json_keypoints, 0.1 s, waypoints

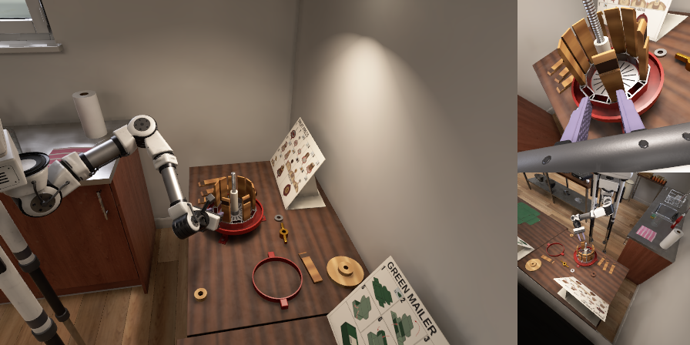R 726 -176 941, 73 48 -50, 50 -86 -9, 36. Base. Camera 302 -956 1730, 52 64 -57, 79 -62 2
{"arm": {"points": [638.7, -233.3, 1000.7, 711.9, -152.3, 943.8, 739.8, -200.3, 938.7]}, "base": [0.0, 0.0, 0.000]}

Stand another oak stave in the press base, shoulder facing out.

{"arm": {"points": [645.5, -181.3, 1030.1, 705.2, -99.4, 958.2, 729.6, -156.1, 942.2]}, "base": [0.6, -0.1, 0.000]}
